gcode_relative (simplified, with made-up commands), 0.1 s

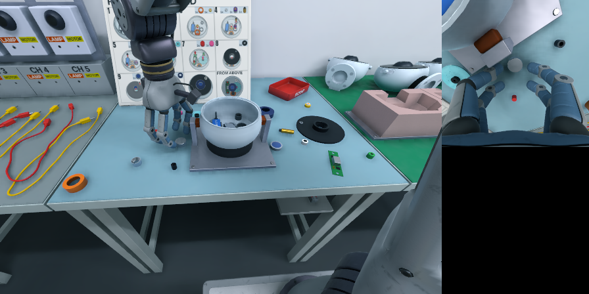R 677 281 788, 0 0 -100, -86 51 0, 40, tips 18 -28 147, 18 28 147, -18 28 147, -18 -28 147. Base. Head -4 43. Camera 317 184 1071, 73 -5 -68, -7 -100 0

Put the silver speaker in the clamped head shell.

G91 G1 X0.2 Y0.1 Z-3.1 A0.0 B0.0 C0.0 S26.5
M100 (thumb) 0.0 5.3 -2.0
M100 (index) 0.0 -8.4 -3.0
M100 (middle) 0.0 -7.9 -3.0
M100 (ring) 0.0 8.4 -3.0
